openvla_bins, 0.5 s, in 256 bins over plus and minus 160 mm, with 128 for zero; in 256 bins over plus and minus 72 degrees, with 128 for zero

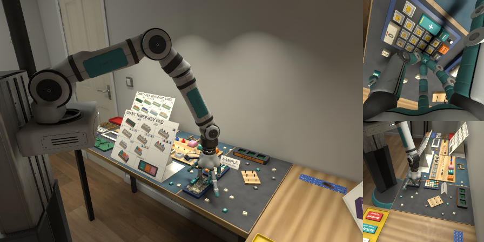R 123 276 1008, 2 94 34, 87 -18 46, 12, tips 0 -15 147, 110 -36 132, 8 12 147, -8 11 146, -111 -36 131. Base. Camera 644, -2 -94 -34

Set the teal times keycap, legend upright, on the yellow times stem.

128 128 128 128 128 128 31 128 123 128 128 128 128 131 132 129 126 130 128 128 128 128 128 128 128
